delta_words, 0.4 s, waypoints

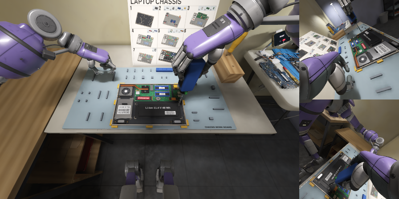R 119 219 209, 0 100 0, -99 0 -11, 36, tips 15 20 124, 20 71 125, 4 72 125, -12 70 122. L -200 342 336, 0 100 0, -99 0 -17, 4, tips 17 -33 107, 18 -61 108, 7 -43 74, -10 -40 66. Base. Head 0 60. Camera 422, 0 87 50, 100 0 0

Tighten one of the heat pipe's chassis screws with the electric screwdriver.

R left 52 up 3 away 35 tipaway 3 cw 12 close 16t503542483i499475492m501486496r501494498 L right 0 tipaway 0 open 1t500500500i500500500m500500500r500500500 B500500500 E495497
